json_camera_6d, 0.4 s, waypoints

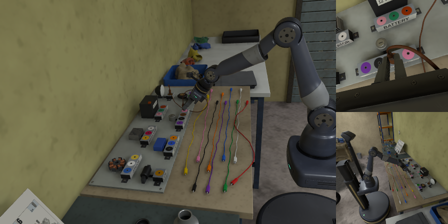R 86 -28 1344, -52 64 57, 30 -48 82, 12. Base. Camera 684, -11 -88 -46
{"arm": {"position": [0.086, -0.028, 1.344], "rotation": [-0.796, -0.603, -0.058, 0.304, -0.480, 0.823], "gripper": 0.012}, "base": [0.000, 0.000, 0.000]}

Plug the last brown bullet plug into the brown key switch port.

{"arm": {"position": [0.084, -0.019, 1.349], "rotation": [-0.788, -0.612, -0.059, 0.315, -0.484, 0.817], "gripper": 0.000}, "base": [0.000, 0.000, 0.000]}
